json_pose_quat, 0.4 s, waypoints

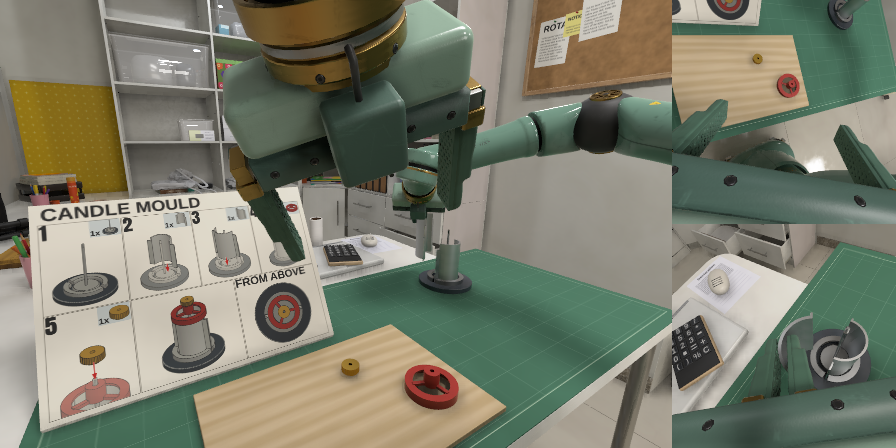R 714 -331 929, 47 -62 -63, -79 -61 1, 9. L 386 130 1053, 35 -52 -77, -51 -80 31, 110. Camera 213 289 1105, 78 -58 -24, -59 -80 0
{"right": {"position": [0.714, -0.331, 0.929], "rotation": [0.192, 0.811, -0.398, 0.383], "gripper": 0.009}, "left": {"position": [0.386, 0.130, 1.053], "rotation": [0.227, 0.916, -0.219, 0.247], "gripper": 0.110}}

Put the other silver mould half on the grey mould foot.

{"right": {"position": [0.732, -0.384, 0.915], "rotation": [0.257, 0.725, -0.537, 0.347], "gripper": 0.000}, "left": {"position": [0.385, 0.130, 1.053], "rotation": [0.227, 0.916, -0.219, 0.248]}}
